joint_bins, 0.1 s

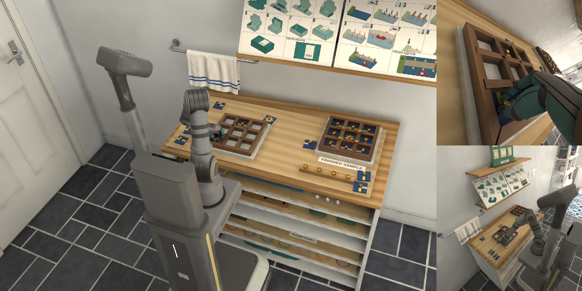R joints -12 17 28 129 -63 56 137, 389 118 47, 5 -2 -100, 63 -77 5, 7, tips 13 30 105, 18 49 106, 3 49 105. Torso joints 446. Base. Camera -837 -626 1341, 63 38 -68, 43 -90 -11

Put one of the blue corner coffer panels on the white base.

128 127 128 128 129 128 127 23 128 126 128 128 130 128 128 130 128 128 128 128 128
